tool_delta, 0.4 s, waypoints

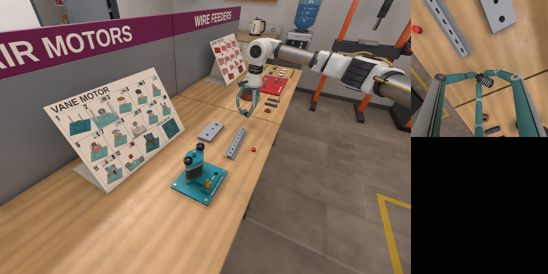R 218 468 807, 0 100 0, -10 0 99, 23, tips 0 -16 199, 17 8 200, -17 8 199. Base. Camera 1377, 2 61 79, 100 -4 0

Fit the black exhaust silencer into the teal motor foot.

R584372419501500460485t500501500i495498499m505499499 B500500500
